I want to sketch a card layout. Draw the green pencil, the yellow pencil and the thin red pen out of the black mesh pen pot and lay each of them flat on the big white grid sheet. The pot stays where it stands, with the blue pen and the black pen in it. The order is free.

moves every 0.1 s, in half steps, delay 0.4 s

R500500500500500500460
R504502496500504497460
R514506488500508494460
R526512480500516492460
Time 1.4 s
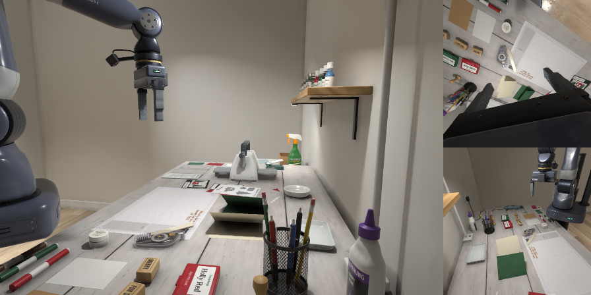C508 R454505426500600500446500584110e381413397

R537520474498522487460
R541522469498526485460
R543522466498530482460
R546522466497532479462
R546524466497532479500
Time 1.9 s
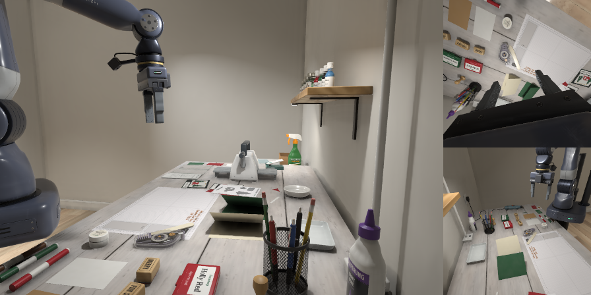C508 R460508422507600499456504590069e383413398

R545524465498532482500
R545522465498532482500
R543522466497532479500
R542520468497532479500
R541520467496532480500
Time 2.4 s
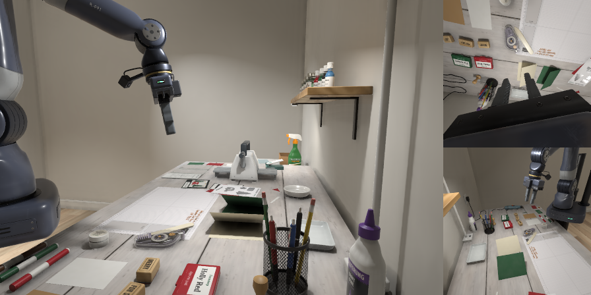C508 R472514413523597492485511598024e388414398

R541518467496530480500
R541520467498530482500
R541520467499530480500
R541520467497532479500
R539520465496532480500
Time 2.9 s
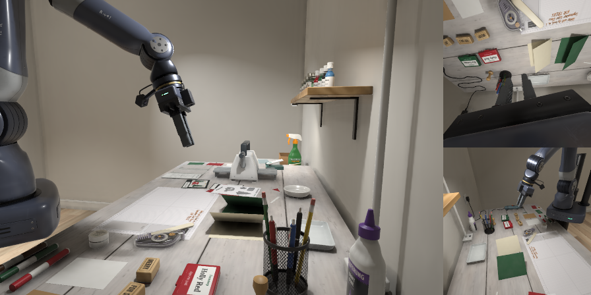C508 R484520404536591481518514598022e396416400

R539520465498532482500
R541518464499532480500
R539518465496532480500
R539520465496532480500
R541522464496532480500
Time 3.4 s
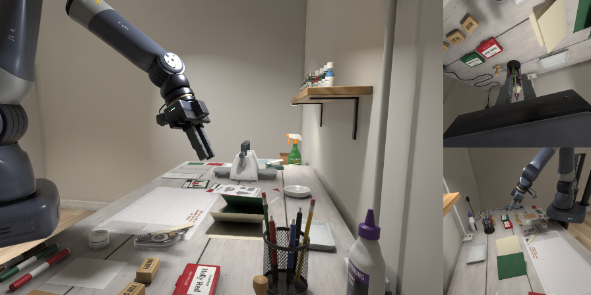C508 R496527393544583466550509586022e408419402

R541520464498530482500
R539520465498530482500
R536520465498528482500
R530516473498522485500
R518508483500514492500
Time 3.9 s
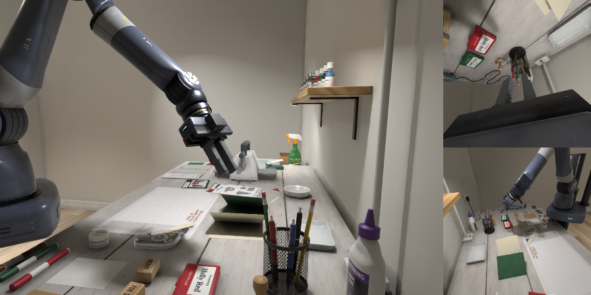C508 R508532384546574450574500567022e422427403

R508502491500506494500
R503502494500502497500
hold
hold
R500498500
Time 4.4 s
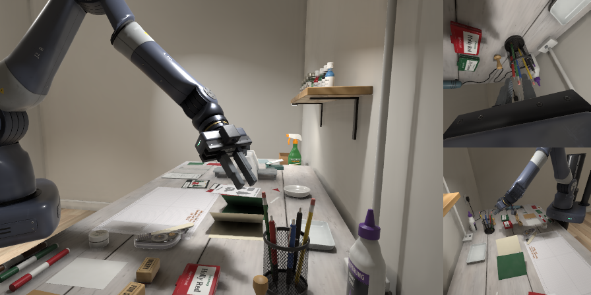C508 R513536379545569443583493556022e431433404

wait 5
R497498500
hold
R499498499
hold
hold
R504510490
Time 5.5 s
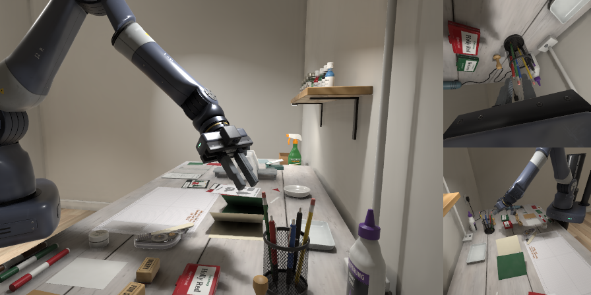C508 R514536379544569443583493555022e431433404

R510522482
R514530475
R517532472
R518528471
R517520472500502497500
R513514479
R512510484500500500500
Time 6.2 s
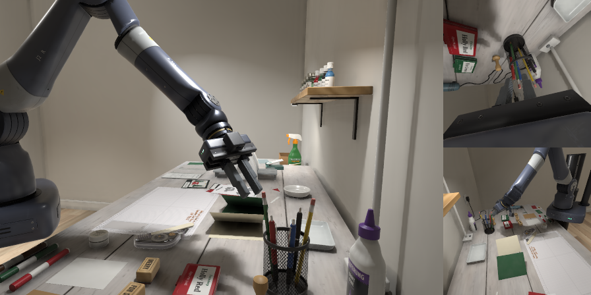C508 R516541374544569443583493555022e436437402

hold
R498500496
hold
R499498499500500500478
hold
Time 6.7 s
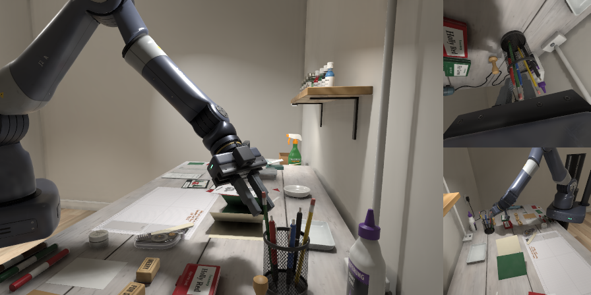C508 R521546368544569442583492555022e440441399

hold
hold
hold
hold
hold
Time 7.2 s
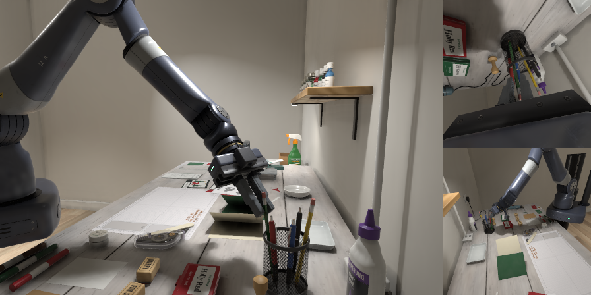C508 R521546368544569442583492555007e440441399

hold
R500480500
R500458500
R497432500
R497416500
R499402501
R496400507504500501500
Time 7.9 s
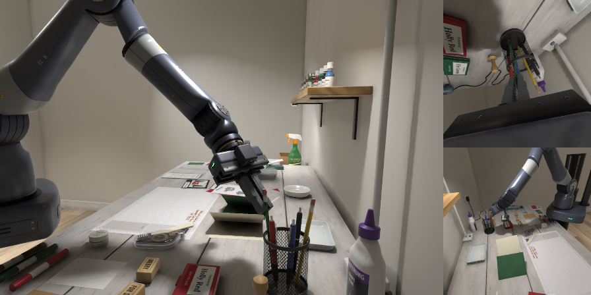C508 R521541368544569442583492555006e438438399

R483424531513502506500
R469460558523502513500
R462496576529502518500
R459526579534502519500
R459540582535502521500
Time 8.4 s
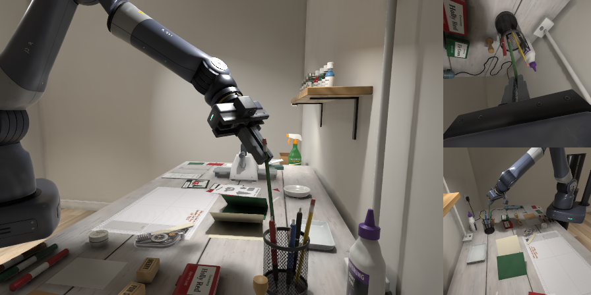C508 R519518371543572445584491554006e424428398

R459544582535502521500
R460544580535502521500
R458542580535502521500
R456542582536502519500
R456542582536502519500
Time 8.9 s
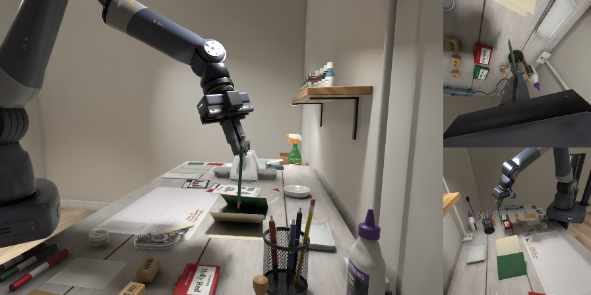C508 R509523393528591469586491550006e420425401

R460542580535502521500
R459544582537504522500
R458544583537504522500
R456544582535502521500
R456546582534502519500
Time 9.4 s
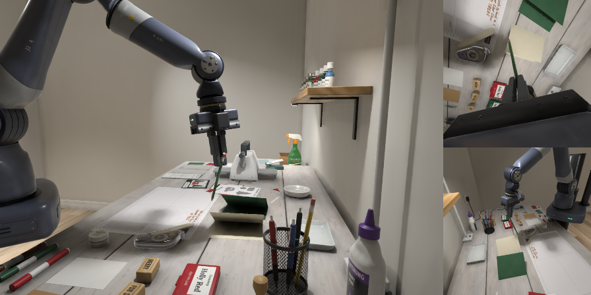C508 R498534415510600500588491546006e423427403

R455548583535502521500
R456552585535502521500
R459554582535504521500
R458562580535504521500
R457564577534502519500
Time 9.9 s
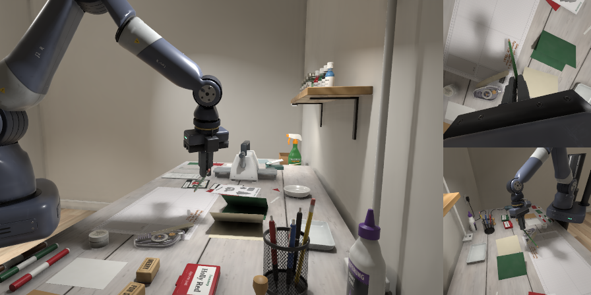C508 R485547440490593535591495542006e431433406

R460564574532502518500
R465558566531504517500
R473546548523502513500
R483528528512502508500
R489514512506502505500
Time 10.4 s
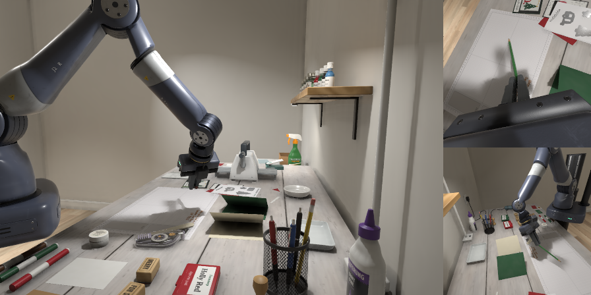C508 R475563462475575562592498539006e443447413

R493506505
hold
hold
R499500499
hold
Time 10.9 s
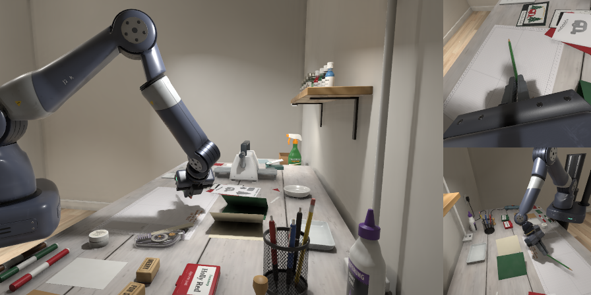C508 R472569468472567569593500537006e449455416

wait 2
R499510499
R499520499
R499524499501500499500
R499526499
R499524499
R499520499
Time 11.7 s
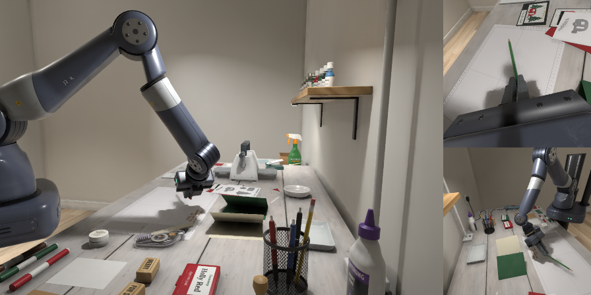C508 R472571468472567568593500537006e450457417

R499510499
R500502497500500500516
hold
hold
hold
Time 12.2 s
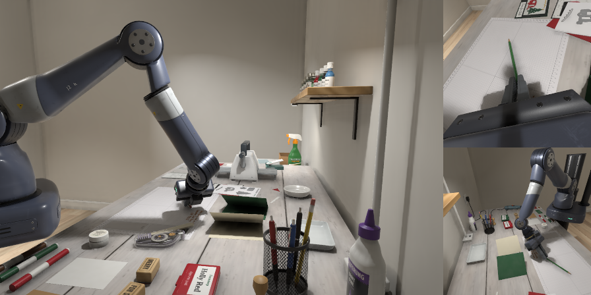C508 R472577468472567569593500537006e452462417

hold
hold
hold
R500496500
R501482496497498497500
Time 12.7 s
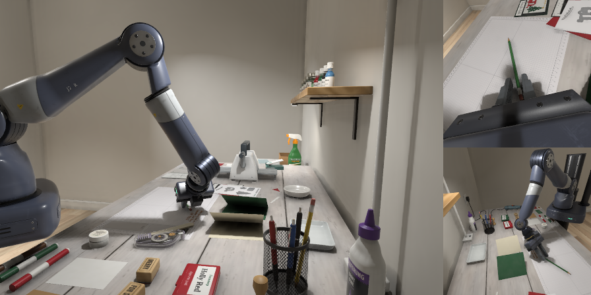C508 R472577467472567569593500537022e452462417

R501464490491498495500
R506440478485496492500
R512424468479494487500
R524424452475494483500
R532434437471492482500
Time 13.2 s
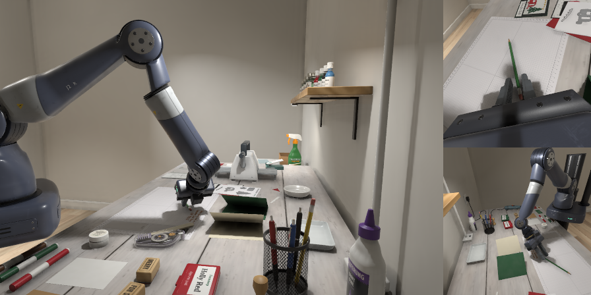C508 R472572466473571565592499539022e450458417

R539452427468492482500
R541464424468492482500
R544468421468490482500
R547470418468490482500
R547472418468492482500
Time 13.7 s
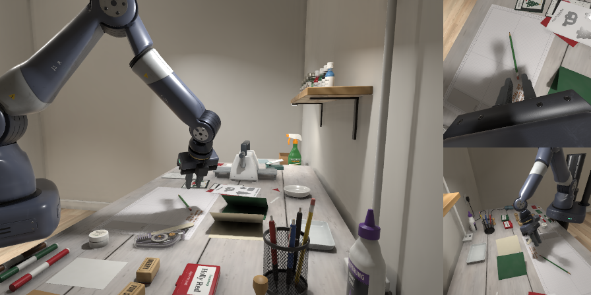C508 R480556453482587546590495544022e437440412

R547472418466492481500
R547474418468492479500
R547474418469492480500
R548476419468492482500
R548478419466492481500
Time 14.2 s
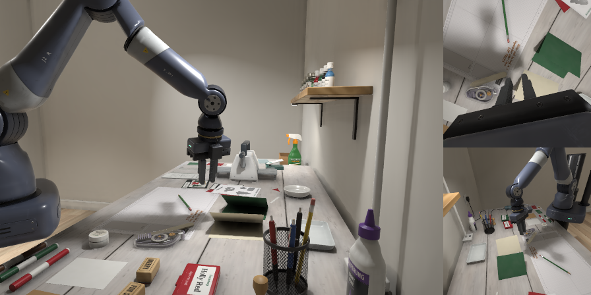C508 R492548431495598517585495553022e432434407

R548480417466492481500
R547480418466492481500
R547484421469492480500
R548486422469490480500
R547488421468490482500
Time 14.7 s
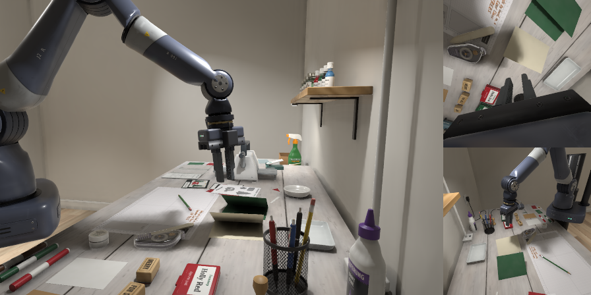C508 R506541409513598488580497560022e431433404

R547488421466492481500
R544490427471494482500
R537490434474494484500
R526492453481494488500
R517496472488496492500
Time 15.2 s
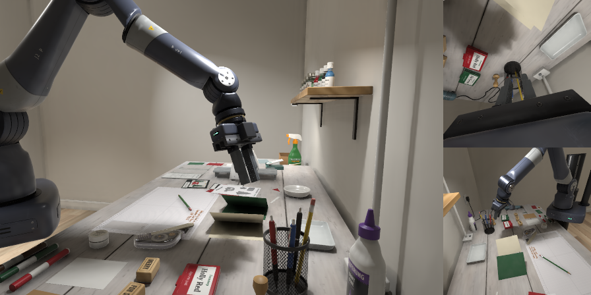C508 R520537385534585460574502567022e433434402

R508500485493498496500
R501500493
R500498497499500499500
R499498499
hold
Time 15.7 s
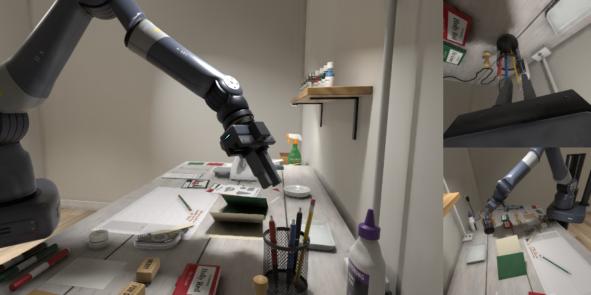C508 R526535376542577451572505569022e436436400

hold
hold
R508502485
R518504471
R528506460
R531508453
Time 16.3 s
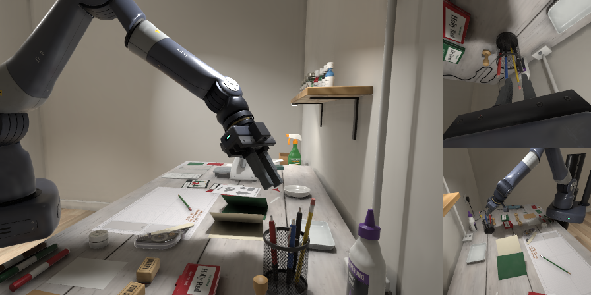C508 R526535376542576451572505569022e436436400

R531512453
R526518459
R520522472
R515524481
R511522485
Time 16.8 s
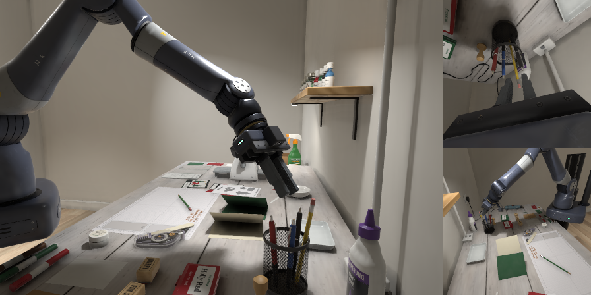C508 R534538364542576451572505569022e441441395

R508518488
R503510494
hold
R497498500
R499498499500500500478
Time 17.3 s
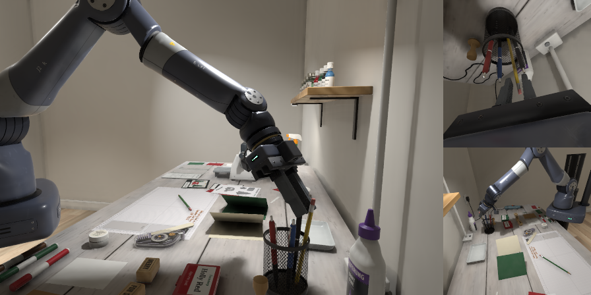C508 R537544360542576451572505569022e446447392

hold
hold
hold
hold
hold
hold
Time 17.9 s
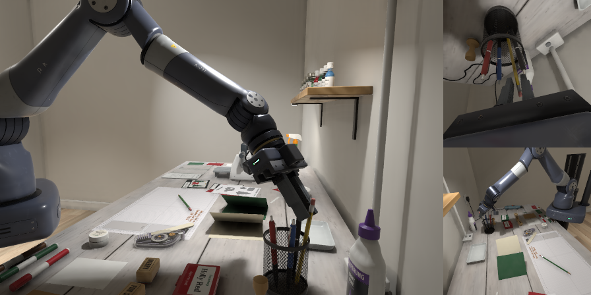C508 R537544360542576451572505569007e446447392

hold
R499480501
R499460501
R497436500
R499418499
R497404500
R493398505501500501500
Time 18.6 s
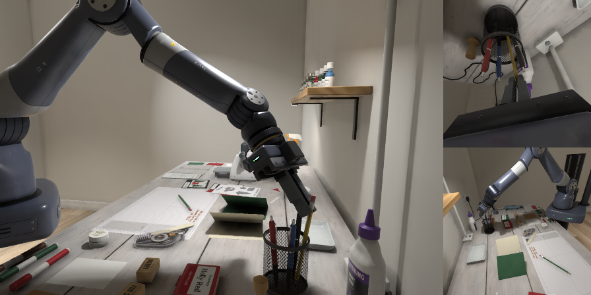C508 R538540360542576451572505569007e444445392

R476420530510504507500
R458448556519506512500
R442490577526508516500
R434528586529508518500
R433544587531508520500
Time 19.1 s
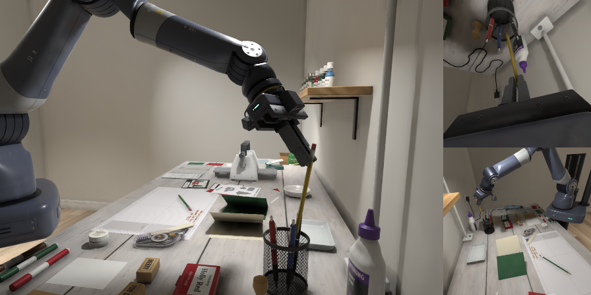C508 R534515364539580454573504568007e435435393

R431546589531510520500
R431544592531510520500
R431544592534510519500
R430546590534510519500
R431546589531510520500
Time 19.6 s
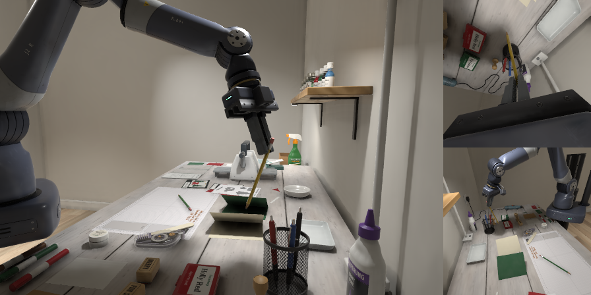C508 R517523387521595476578499562007e428430397

R434546589531508520500
R434546589531508520500
R433548587531510520500
R433548587532510518500
R434550589532510518500
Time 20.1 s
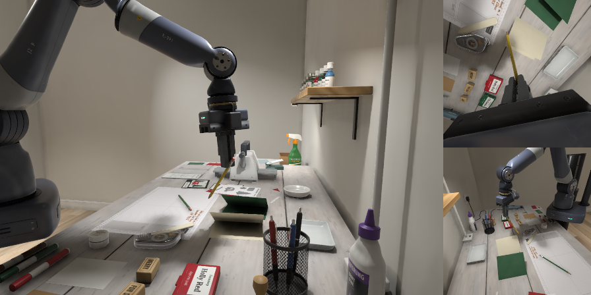C508 R501534410505600501583496556007e427429401

R438552584529508518500
R437556583529508518500
R438558581528510517500
R441562578528510517500
R445564574526508516500
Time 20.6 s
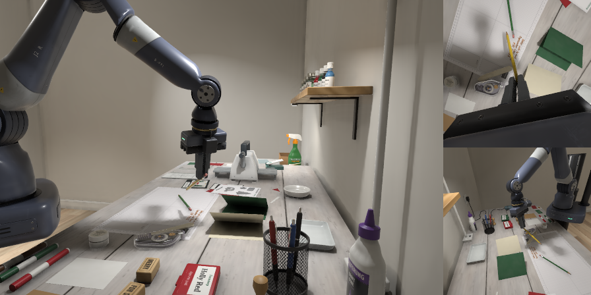C508 R482549436488594531588496547007e430432406

R447562568525506514500
R452554559521506513500
R466542544516506509500
R479526527510504507500
R486514512
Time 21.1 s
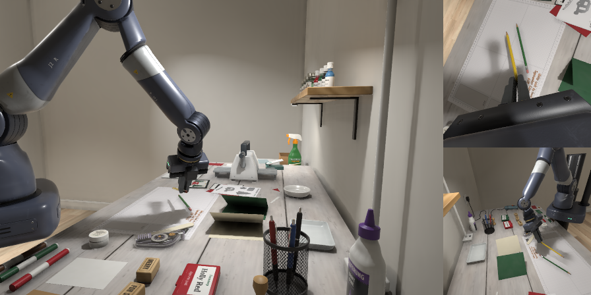C508 R468563455479583552591498541007e439442413

R493506505
R496502499501500501500
hold
R499498499
hold
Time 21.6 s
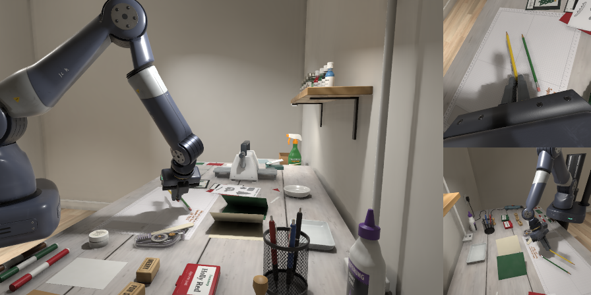C508 R463570462476577559592500538007e443448417

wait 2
R500510497
R500518497
R500522497
R501522496
R501522496
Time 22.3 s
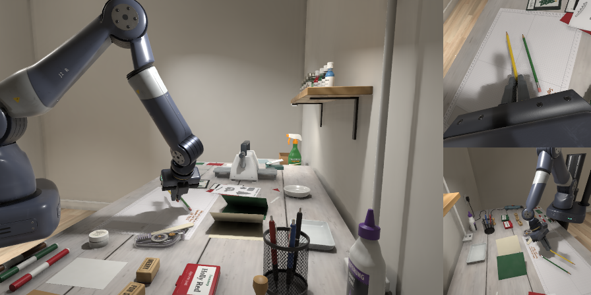C508 R463570462475577559592500538007e444449417

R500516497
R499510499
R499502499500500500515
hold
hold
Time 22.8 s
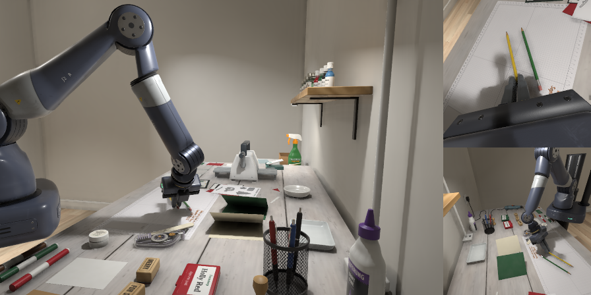C508 R463576461475576560592500538007e447453417

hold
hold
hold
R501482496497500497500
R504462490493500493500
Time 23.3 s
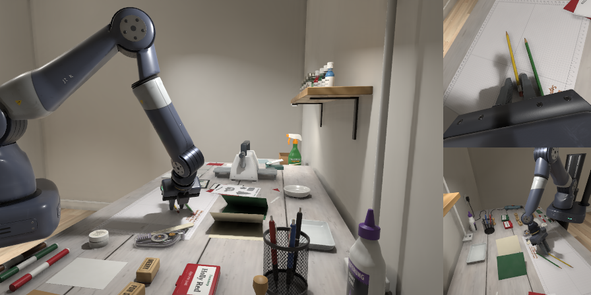C508 R463577461475576560592500538022e447454417

R506438481488498489500
R511424470484498488500
R523422451476498484500
R533432433471496482500
R542448420469496480500
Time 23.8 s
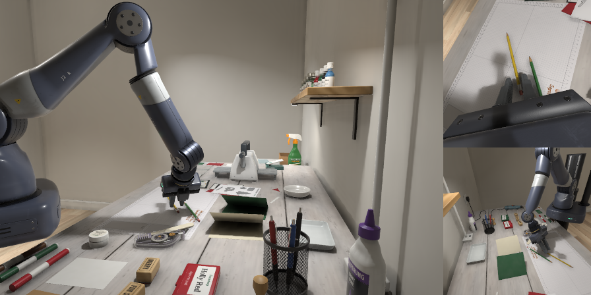C508 R464570459478580555592498539022e442446416

R549460410469496480500
R552468407469496480500
R550470408468494479500
R550472408468494479500
R552474407469496478500
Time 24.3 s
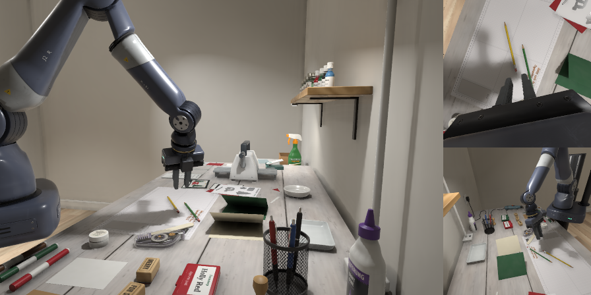C508 R474553441492594533590493542022e427431408

R550478405469496478500
R550480405468496479500
R550484408468496479500
R550486408468496479500
R552490407468496479500
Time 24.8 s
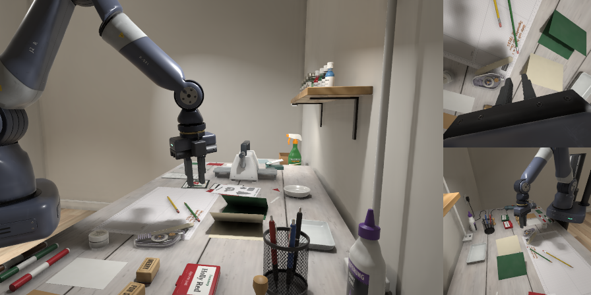C508 R486546418509599508587488548022e422427403

R553496405468496479500
R550498408468496479500
R550498408468496479500
R546500415471496479500
R541500424474496482500
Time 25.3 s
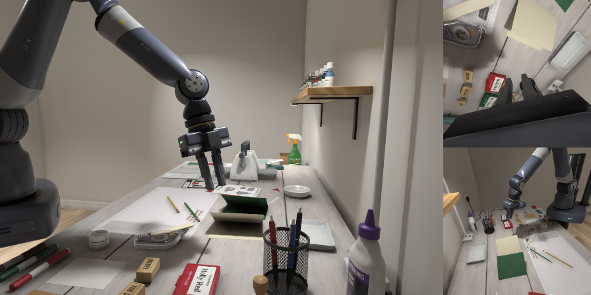C508 R500542393528594480582487555022e424428399

R528500445481496488500
R518500465488498492500
R508500483494500495500
R502500491
hold
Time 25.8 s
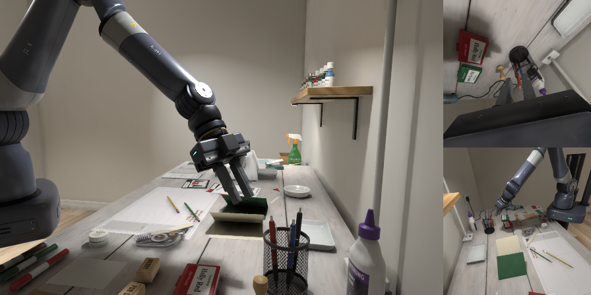C508 R513541371545579459578488561022e430432395

hold
R500500500
hold
hold
hold
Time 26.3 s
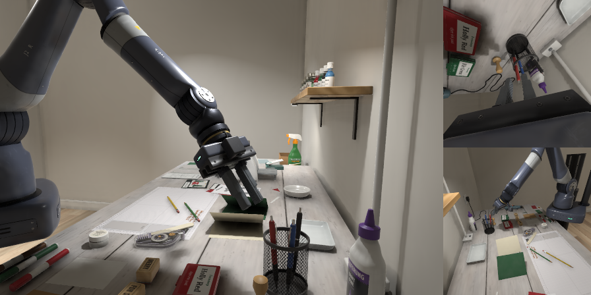C508 R515542367547576456577488562022e431433394

R507508493499500499500
R513518485
R519526479
R521528476
R521526476
R519522479
R515516484
R511512488
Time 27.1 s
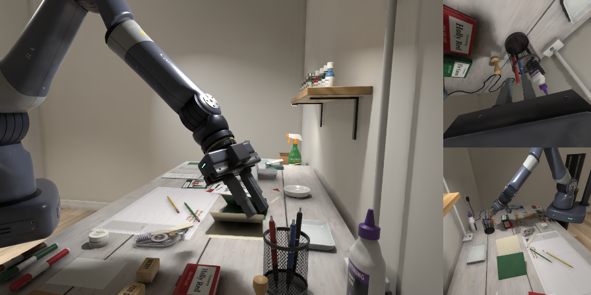C508 R518546364548576455577488562022e437437392

R505504494
R500500497
hold
R499500499500500500478
hold
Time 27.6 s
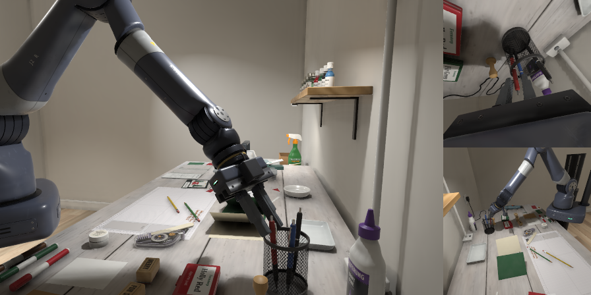C508 R523551359548576455577488562022e441441390

hold
R499498501
hold
hold
hold
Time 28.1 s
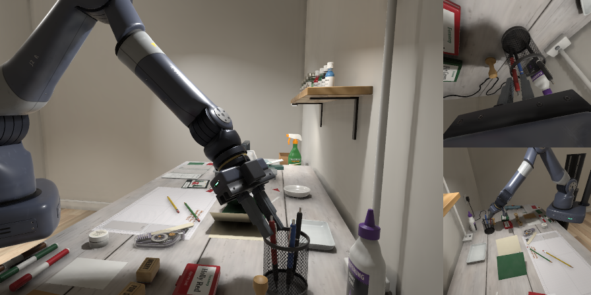C508 R523551359548576455577488562010e441441390

hold
R499482499
R499462499
R497440500
R499422501
R497408503
R493406507501500501500
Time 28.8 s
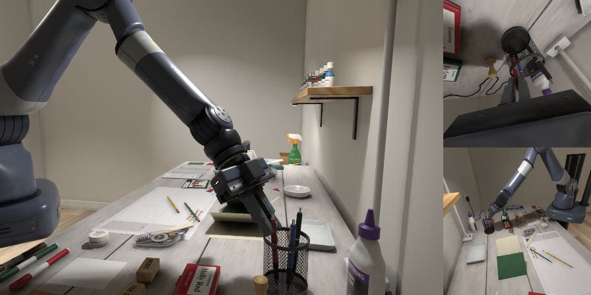C508 R523548359548576455577488562009e439439390

R478424531510502507500
R458454559521504513500
R445492577526504518500
R438522584529502521500
R438536587531502522500
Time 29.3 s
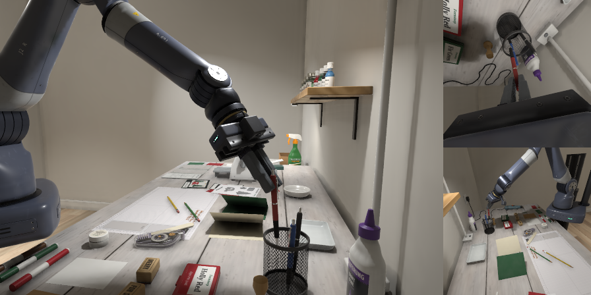C508 R522527361547577456578488562009e426429392

R438540587531504522500
R438538584532504521500
R437538586532504521500
R437536586531504522500
R438538587531504522500
